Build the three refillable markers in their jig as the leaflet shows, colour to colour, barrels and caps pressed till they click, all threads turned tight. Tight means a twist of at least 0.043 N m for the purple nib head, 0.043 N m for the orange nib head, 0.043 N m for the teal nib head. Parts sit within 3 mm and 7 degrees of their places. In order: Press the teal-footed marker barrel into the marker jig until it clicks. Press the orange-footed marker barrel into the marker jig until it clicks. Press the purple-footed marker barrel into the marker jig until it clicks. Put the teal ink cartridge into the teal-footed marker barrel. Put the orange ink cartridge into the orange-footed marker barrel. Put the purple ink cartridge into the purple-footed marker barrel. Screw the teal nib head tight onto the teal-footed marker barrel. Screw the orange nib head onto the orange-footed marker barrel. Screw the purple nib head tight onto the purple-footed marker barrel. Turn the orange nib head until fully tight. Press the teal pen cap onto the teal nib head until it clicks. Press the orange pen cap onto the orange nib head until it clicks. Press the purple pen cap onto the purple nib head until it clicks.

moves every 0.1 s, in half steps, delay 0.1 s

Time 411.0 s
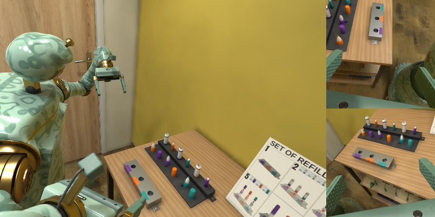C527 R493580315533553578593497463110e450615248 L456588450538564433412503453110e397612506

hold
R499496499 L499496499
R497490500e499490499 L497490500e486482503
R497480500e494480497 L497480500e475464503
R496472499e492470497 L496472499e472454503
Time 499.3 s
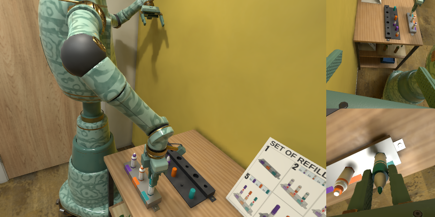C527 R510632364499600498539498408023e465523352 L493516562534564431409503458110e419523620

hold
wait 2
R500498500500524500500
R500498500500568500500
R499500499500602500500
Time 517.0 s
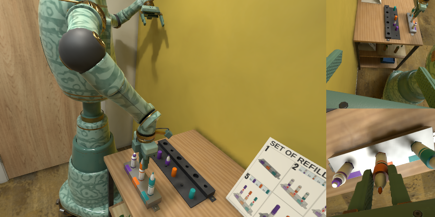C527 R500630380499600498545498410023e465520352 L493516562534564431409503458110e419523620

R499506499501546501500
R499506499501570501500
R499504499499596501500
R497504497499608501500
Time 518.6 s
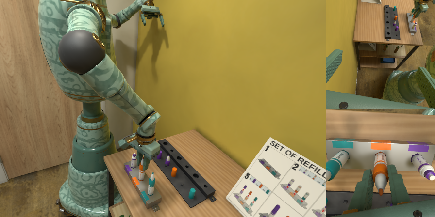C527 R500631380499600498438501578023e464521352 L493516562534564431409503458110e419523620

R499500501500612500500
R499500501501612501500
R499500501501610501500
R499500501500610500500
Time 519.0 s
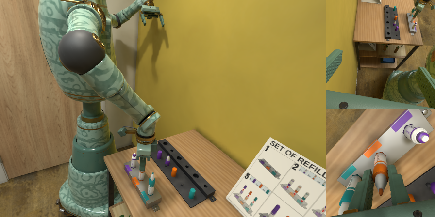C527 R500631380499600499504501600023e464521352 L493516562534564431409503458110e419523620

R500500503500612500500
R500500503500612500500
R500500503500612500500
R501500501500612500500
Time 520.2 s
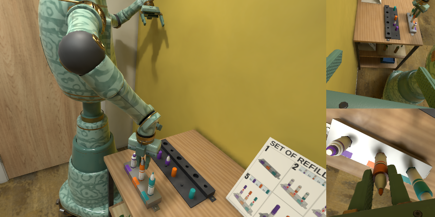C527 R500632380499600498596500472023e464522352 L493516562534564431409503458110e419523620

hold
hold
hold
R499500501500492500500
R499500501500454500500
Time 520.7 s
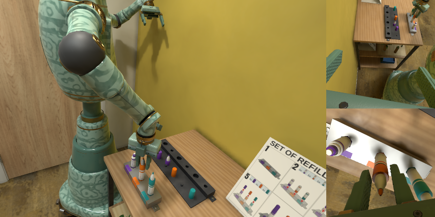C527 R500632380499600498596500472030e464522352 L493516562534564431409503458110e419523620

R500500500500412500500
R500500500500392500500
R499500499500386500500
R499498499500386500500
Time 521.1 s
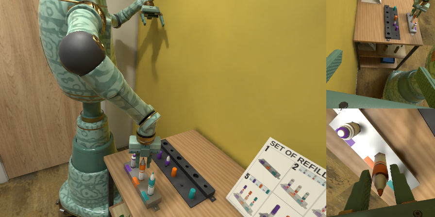C527 R500632381499600498594502534030e464522352 L493516562534564431409503458110e419523620

R500498500500386500500
R500500500501386501500
R500500500501388501500
R500500500500388500500
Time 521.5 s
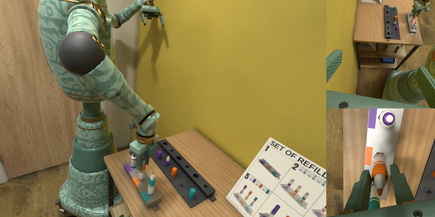C527 R500632380499600498548502588030e464522352 L493516562534564431409503458110e419523620

R499500501500386500500
R499500501500386500500
R500498500500388500500
R500498500501388499500
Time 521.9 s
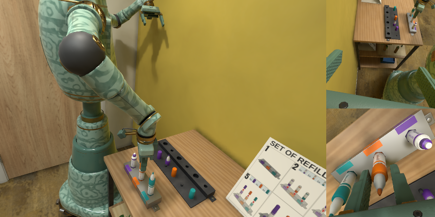C527 R500632381498600498459501591030e464522352 L493516562534564431409503458110e419523620

R499498499500386500500
R499500499500386500500
R500500500500386500500
R500500500500388500500
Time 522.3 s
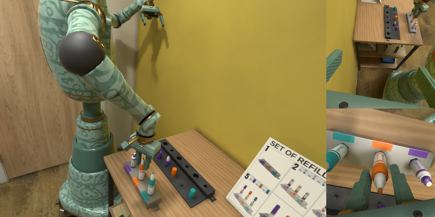C527 R500632380498600498405499531030e464522352 L493516562534564431409503458110e419523620

R500500500500386500500
R500500500500386500500
R500498500500388500500
R500498500501388499500
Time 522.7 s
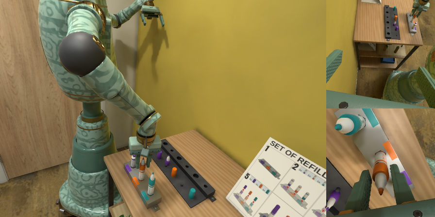C527 R500632380498600498413497451030e464522352 L493516562534564431409503458110e419523620

R500500500501386499500
R499500499500386500500
R500500500500386500500
R500498500500386500500
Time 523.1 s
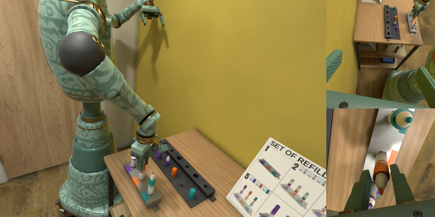C527 R500632380499600498467498406030e464522352 L493516562534564431409503458110e419523620

R500500500500388500500
R500500500500388500500
R500500500500394500500
R500498500500432500500
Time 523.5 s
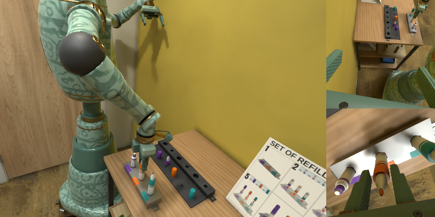C527 R500632380499600498555499416030e464522352 L493516562534564431409503458110e419523620

R499498499500474500500
hold
R500500500500500500490
hold
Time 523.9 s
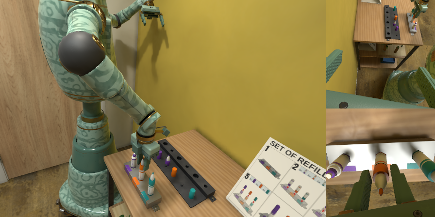C527 R500632380499600498571499430030e464522352 L493516562534564431409503458110e419523620

R500500500
hold
R500500500501508499500
R500500500500546500500
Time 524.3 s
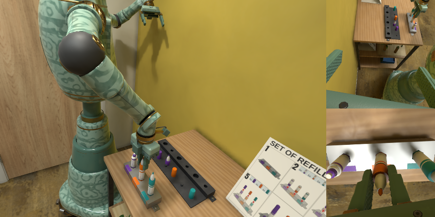C527 R500632380499600498571499429023e464522352 L493516562534564431409503458110e419523620

R500500500500588500500
R499500501500608500500
R499500501500614500500
R499500501500614500500
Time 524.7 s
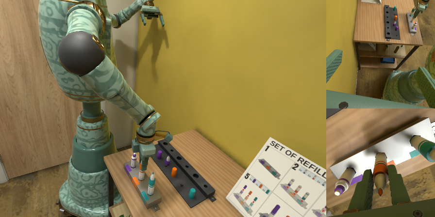C527 R500632380499600498516498401023e464522352 L493516562534564431409503458110e419523620

R499500501500612500500
R499500501501612501500
R499500501501614501500
R499500501500614500500
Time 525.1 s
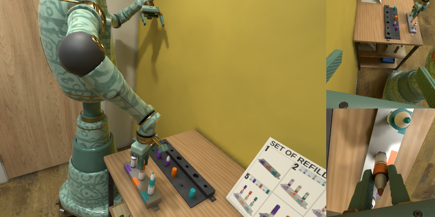C527 R500632380498600498439497421023e464522352 L493516562534564431409503458110e419523620

R499500501500614500500
R499500501500614500500
R499500501500614500500
R499500501501614501500
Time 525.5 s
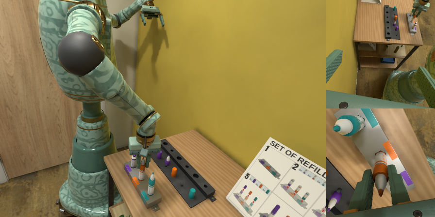C527 R500632380499600498402498482023e464522352 L493516562534564431409503458110e419523620

R500500500501614501500
R500500500501612501500
R499500501499612501500
R499500501499614501500
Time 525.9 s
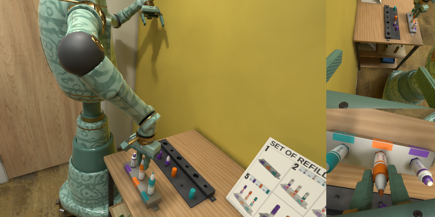C527 R500632380499600499420500560023e464522352 L493516562534564431409503458110e419523620

R499500501501614501500
R500500500503614500500
R500500500500614500500
R499500501500614500500
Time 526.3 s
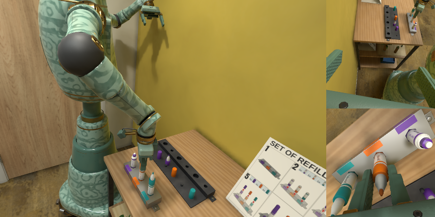C527 R500632380499600498500502600023e464522352 L493516562534564431409503458110e419523620

R499500501500612500500
R500500500500614500500
R500500500500614500500
R500500500500614500500
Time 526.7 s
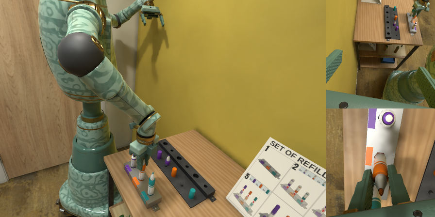C527 R500632380499600498574502567023e464523352 L493516562534564431409503458110e419523620

R500500500500612500500
R500500500500614500500
R500500500500606500500
R500500500500568500500
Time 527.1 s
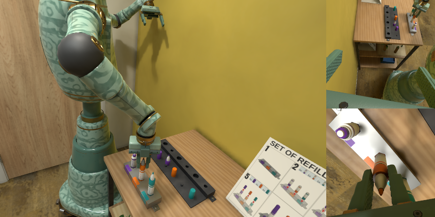C527 R500632380499600498600501492023e464523352 L493516562534564431409503458110e419523620

R497500500500526500500
hold
hold
R500500500500500500510
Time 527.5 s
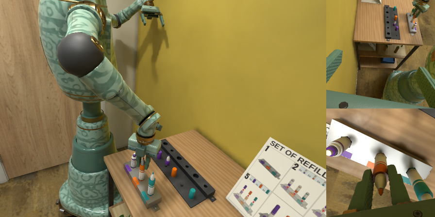C527 R500632380499600498596500472023e464523352 L493516562534564431409503458110e419523620

R500500500500500500507
hold
hold
R500498500500492500500
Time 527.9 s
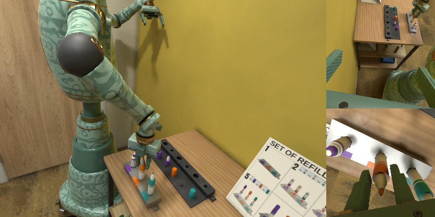C527 R500632380499600498596500472030e464523352 L493516562534564431409503458110e419523620

R500498500500454500500
R500500500500412500500
R499500499500390500500
R499500499500388500500
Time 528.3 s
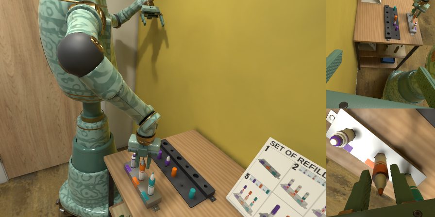C527 R500632380499600498599501514030e464523352 L493516562534564431409503458110e419523620

R500498500500388500500
R499500501500386500500
R499500501500386500500
R499500499500386500500
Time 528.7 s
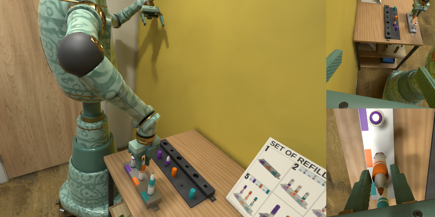C527 R500632380499600498557502582030e464523352 L493516562534564431409503458110e419523620

R500498500500386500500
R500498500500386500500
R500500500500388500500
R499500499500388500500
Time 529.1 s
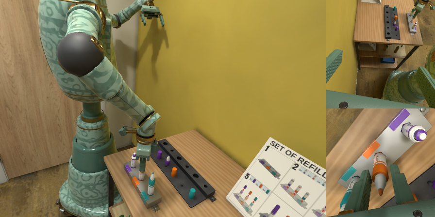C527 R500632380499600499478501598030e464522352 L493516562534564431409503458110e419523620

R499500499500386500500
R500500500500386500500
R500500500500386500500
R500498500500386500500
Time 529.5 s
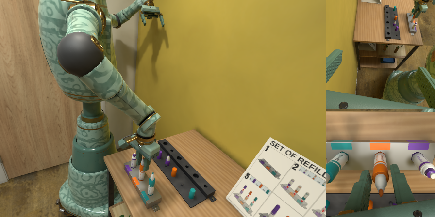C527 R500632380498600499414499550030e464523352 L493516562534564431409503458110e419523620

R499498499500386500500
R499500499500388500500
R499500499500388500500
R500500500500386500500
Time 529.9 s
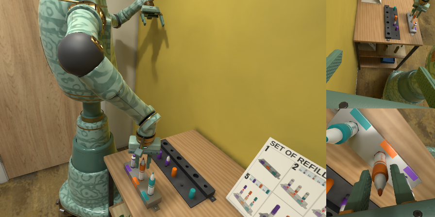C527 R500632380498600498402498481030e464523352 L493516562534564431409503458110e419523620

R500498500500386500500
R500500500501386499500
R500500500501388499500
R499500499500388500500
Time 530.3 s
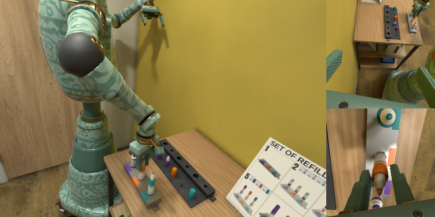C527 R500632380499600498457498410030e464523352 L493516562534564431409503458110e419523620

R499498499500386500500
R500498500500386500500
R500500500500388500500
R499500501500394500500
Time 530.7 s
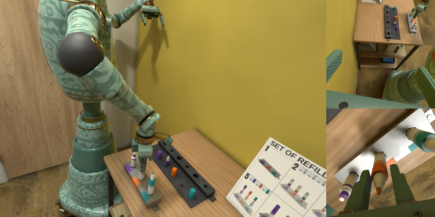C527 R500632380499600498537498407030e464522352 L493516562534564431409503458110e419523620

R500500500501432499500
hold
R499500499500496500500
R500500500500500500490
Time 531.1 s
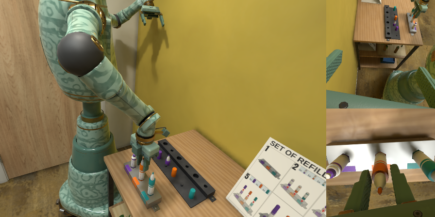C527 R500632380499600498571499429030e464522352 L493516562534564431409503458110e419523620

hold
R500498500500508500500
R500500500500546500500
R500500500500588500500
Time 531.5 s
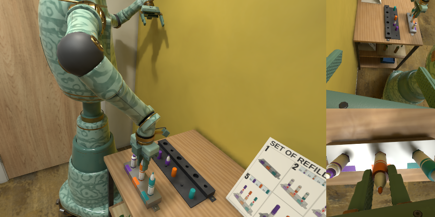C527 R500632380499600498567499425023e464522352 L493516562534564431409503458110e419523620

R500500500500610500500
R500500500500614500500
R500500500500612500500
R500500500500612500500
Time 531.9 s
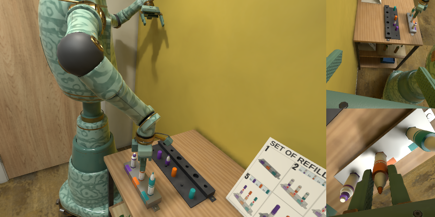C527 R500632380499600498505498400023e464522352 L493516562534564431409503458110e419523620

R500500500500614500500
R499500499500614500500
R499500499500612500500
R499500499500614500500
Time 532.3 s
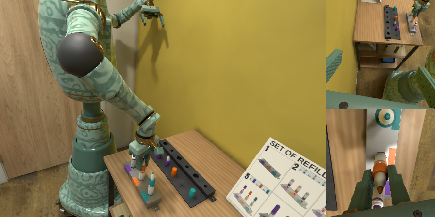C527 R500632380499600498423498436023e464523352 L493516562534564431409503458110e419523620

R500500500500614503500
R500500500500612503500
R497500500500614500500
R497500500500614500500
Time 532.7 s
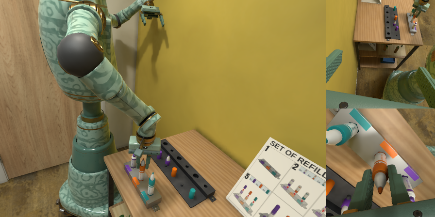C527 R500632380498600498401498513023e463523352 L493516562534564431409503458110e419523620

R497500500500614500500
R499500501500614503500
R499500501500612503500
R499500501500612500500
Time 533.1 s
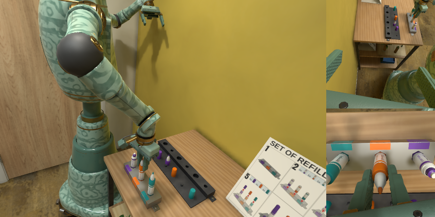C527 R500632380499600498434500576023e463523352 L493516562534564431409503458110e419523620

R499500501500614500500
R499500501500614500500
R500500500500614500500
R500500500500612500500
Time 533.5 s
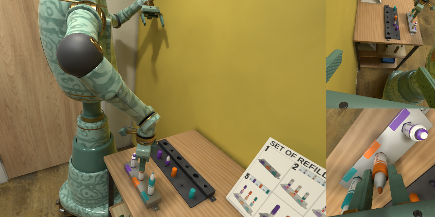C527 R500632380499600498521502598023e463523352 L493516562534564431409503458110e419523620

R500500500500612500500
R500500500500614500500
R499500499500614500500
R499500499500612500500
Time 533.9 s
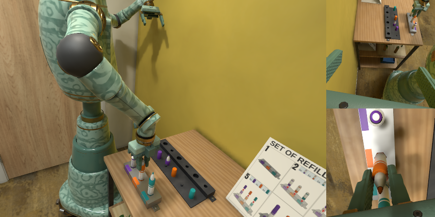C527 R500632380499600498586502551023e463523352 L493516562534564431409503458110e419523620

R500500500500612500500
R500500500500606500500
R500500500500568500500
R500500500500526500500
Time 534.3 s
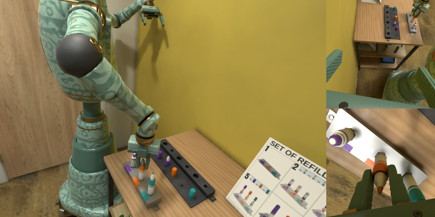C527 R500632380499600498597500477023e463523352 L493516562534564431409503458110e419523620

hold
hold
R500500500500500500510
R500500500500500500507
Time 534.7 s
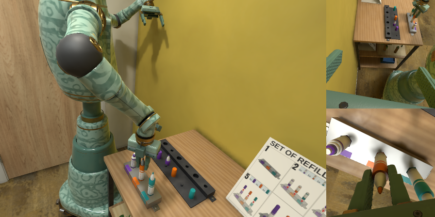C527 R500632380499600498596500472025e463523352 L493516562534564431409503458110e419523620

R500498500500492500500
R500498500500454500500
R499498499500412500500
R497500500500392500500
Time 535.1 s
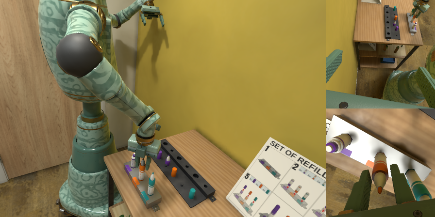C527 R500632380499600498599501485030e463523352 L493516562534564431409503458110e419523620

R499500501500388500500
R500500500500388500500
R500500500500386500500
R500500500500386500500
